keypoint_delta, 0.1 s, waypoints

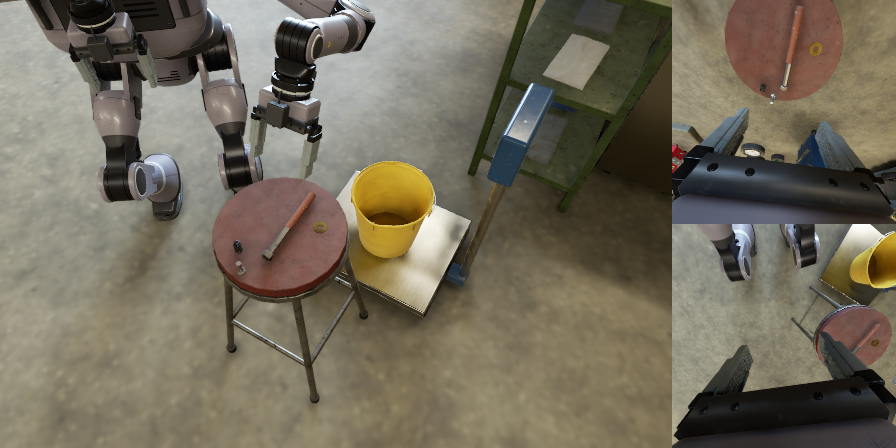R -399 614 737, 0 100 0, 99 0 14, 94. L -104 673 593, -20 91 -37, 87 -1 -49, 94. Camera 1469, -1 83 56, 100 1 0

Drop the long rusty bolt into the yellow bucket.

R500540500 L500540500500501500500499500
